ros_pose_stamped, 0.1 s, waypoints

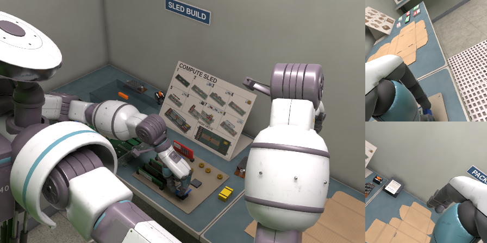R 429 -545 531, 0 0 -100, 100 0 0, 119, tips 21 -14 152, 30 130 154, 6 130 155. L 462 -156 63, 1 -4 -100, -18 98 -5, 2, tips 21 -42 153, 24 -72 155, 9 -56 79. Base. Camera -291 -811 1133, 61 52 -60, 66 -75 2
right_pose: {position: {x: 0.4292, y: -0.5451, z: 0.5311}, orientation: {x: 0.707, y: 0.707, z: -0.002, w: 0.000}}
right_gripper: {position: 0.1190}
right_thumb: {thumb_x: 0.0213, thumb_y: -0.0136, thumb_z: 0.1519}
right_index: {index_x: 0.0299, index_y: 0.1296, index_z: 0.1536}
right_middle: {middle_x: 0.0058, middle_y: 0.1303, middle_z: 0.1545}
left_pose: {position: {x: 0.4619, y: -0.1558, z: 0.0625}, orientation: {x: -0.090, y: 0.996, z: -0.023, w: 0.004}}
left_gripper: {position: 0.0018}
left_thumb: {thumb_x: 0.0212, thumb_y: -0.0418, thumb_z: 0.1529}
left_index: {index_x: 0.0241, index_y: -0.0724, index_z: 0.1546}
left_middle: {middle_x: 0.0089, middle_y: -0.0556, middle_z: 0.0788}
base: {forward: 0.0000, left: 0.0000, turn_left: 0.000}

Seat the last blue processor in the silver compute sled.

right_pose: {position: {x: 0.4295, y: -0.5449, z: 0.5316}, orientation: {x: 0.707, y: 0.707, z: 0.000, w: 0.000}}
right_thumb: {thumb_x: 0.0212, thumb_y: -0.0135, thumb_z: 0.1519}
left_pose: {position: {x: 0.4618, y: -0.1559, z: 0.0626}, orientation: {x: -0.090, y: 0.996, z: -0.023, w: 0.005}}
left_gripper: {position: 0.0000}
left_thumb: {thumb_x: 0.0233, thumb_y: -0.0562, thumb_z: 0.1491}
left_index: {index_x: 0.0261, index_y: -0.0588, index_z: 0.1500}
left_middle: {middle_x: 0.0089, middle_y: -0.0547, middle_z: 0.0792}
base: {forward: 0.0004, left: -0.0002, turn_left: -0.001}
